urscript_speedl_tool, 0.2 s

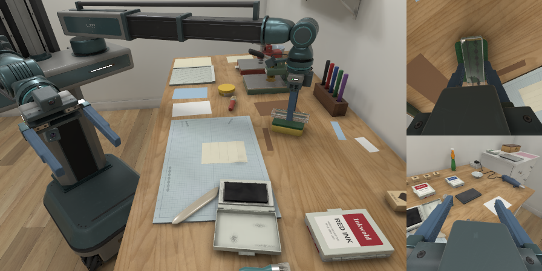R -192 229 302, 70 27 -66, -69 -1 -73, 80. L 250 404 682, -1 100 0, -44 0 -90, 36. Camera 467, -3 57 82, 100 6 0

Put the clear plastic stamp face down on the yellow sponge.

speedl(in_tool([-0.020, -0.001, 0.003, 0.00, 0.00, 0.00]), a=5) # right
rq_move(0) # right
speedl(in_tool([0.002, -0.004, 0.020, 0.00, 0.00, 0.00]), a=5) # left
rq_move(152) # left
